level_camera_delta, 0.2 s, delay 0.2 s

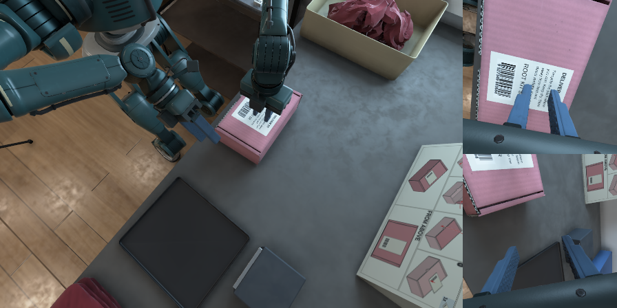R -69 499 236, 59 70 -41, 57 -72 -40, 60. L 67 551 325, 1 100 0, 82 -1 -57, 24. Base. Camera 652, -2 93 36, 100 3 0

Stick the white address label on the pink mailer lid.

R494491473503500505500 L476518516500500500500 B500500500
